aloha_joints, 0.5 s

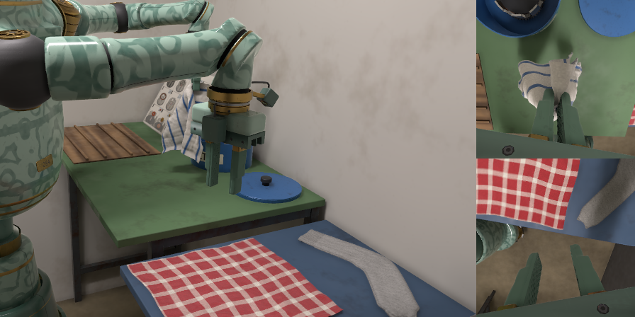R joints 90 26 -80 70 124 -119 20, 569 -174 257, 0 0 -100, 90 -44 0, 36. L joints 71 90 -58 113 134 -120 94, 353 468 288, 0 0 -100, 49 -87 0, 6. Torso joints 394. Base. Camera 692 -869 537, -14 94 -32, 98 17 7
[1.239, 1.565, -1.021, 1.968, 2.341, -2.101, 1.637, 0.06, 1.577, 0.449, -1.400, 1.220, 2.166, -2.071, 0.343, 0.32, 0.394, 0.000, 0.000, 0.000]

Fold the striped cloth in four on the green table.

[1.219, 1.584, -1.013, 2.020, 2.336, -2.077, 1.257, 0.06, 1.577, 0.449, -1.400, 1.220, 2.166, -2.071, 0.343, 0.32, 0.394, 0.000, 0.000, 0.000]
